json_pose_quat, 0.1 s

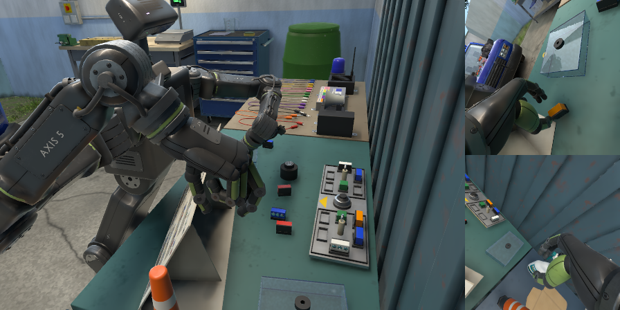R 405 -418 382, 0 0 -100, 96 26 0, 35, tips 15 22 124, 24 72 125, 7 72 125, -10 40 66, -22 39 60. L 234 164 68, -12 -18 -98, 83 -55 0, 37, tips 15 -21 124, 24 -73 125, 7 -73 125, -10 -41 66, -21 -39 60. Base. Camera 543 -759 660, -30 83 -48, 95 31 -5
{"right": {"position": [0.405, -0.418, 0.382], "rotation": [0.002, 0.607, 0.795, 0.001], "gripper": 0.035, "thumb": [0.015, 0.022, 0.124], "index": [0.024, 0.072, 0.125], "middle": [0.007, 0.072, 0.125], "ring": [-0.010, 0.040, 0.066], "little": [-0.022, 0.039, 0.060]}, "left": {"position": [0.234, 0.164, 0.068], "rotation": [0.050, 0.876, 0.471, -0.095], "gripper": 0.037, "thumb": [0.015, -0.021, 0.124], "index": [0.024, -0.073, 0.125], "middle": [0.007, -0.073, 0.125], "ring": [-0.010, -0.041, 0.066], "little": [-0.021, -0.039, 0.060]}, "base": [0.000, 0.000, 0.000]}

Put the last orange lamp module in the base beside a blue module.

{"right": {"gripper": 0.036, "thumb": [0.015, 0.021, 0.124], "index": [0.024, 0.071, 0.125], "ring": [-0.010, 0.041, 0.066], "little": [-0.021, 0.039, 0.060]}, "left": {"position": [0.236, 0.164, 0.058], "ring": [-0.010, -0.041, 0.065]}}
